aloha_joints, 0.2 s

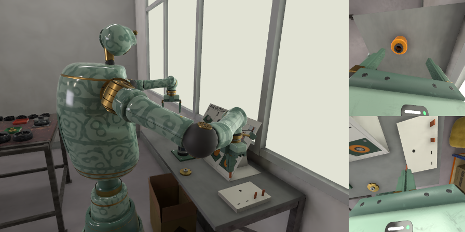R joints 66 60 -69 103 -139 108 4, 452 -338 971, 1 -1 -100, 3 -100 1, 2. L joints 70 60 -61 84 117 -118 -48, 498 422 1019, 0 0 -100, 95 -31 0, 110. Torso joints 388. Base. Camera -45 -941 1404, 37 89 -28, 92 -38 1
[1.218, 1.041, -1.062, 1.471, 2.036, -2.053, -0.832, 1.00, 1.160, 1.052, -1.209, 1.792, -2.433, 1.884, 0.065, 0.02, 0.388, 0.000, 0.000, 0.000]

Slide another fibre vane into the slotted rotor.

[1.218, 1.042, -1.062, 1.471, 2.036, -2.053, -0.832, 1.00, 1.191, 0.957, -1.224, 1.884, -2.476, 1.967, 0.210, 0.00, 0.388, 0.000, 0.000, 0.000]
